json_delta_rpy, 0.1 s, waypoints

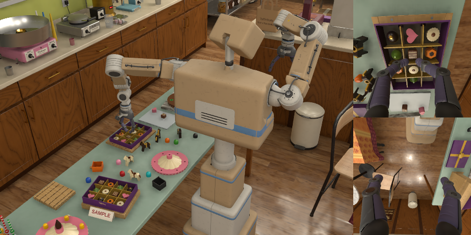R 385 -139 426, 0 0 -100, 0 100 0, 126, tips 0 -74 146, 0 74 147. L -22 590 66, 0 0 -100, 0 100 0, 14, tips 0 16 146, 0 -15 146. Base. Camera -1415 -617 1298, 71 45 -54, 52 -85 -3

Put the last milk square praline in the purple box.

{"right": {"position": {"x": -0.1, "y": -0.5, "z": 0.3}, "rotation": {"roll": 0.1, "pitch": -0.1, "yaw": 0.0}}, "left": {"position": {"x": 33.1, "y": -6.3, "z": 30.9}, "rotation": {"roll": 0.0, "pitch": -0.1, "yaw": -9.7}, "thumb": {"thumb_x": 0.0, "thumb_y": -0.5, "thumb_z": 0.0}, "index": {"index_x": 0.0, "index_y": 0.6, "index_z": 0.0}}, "base": {"forward": -0.1, "left": -0.2, "turn_left": 0.0}}
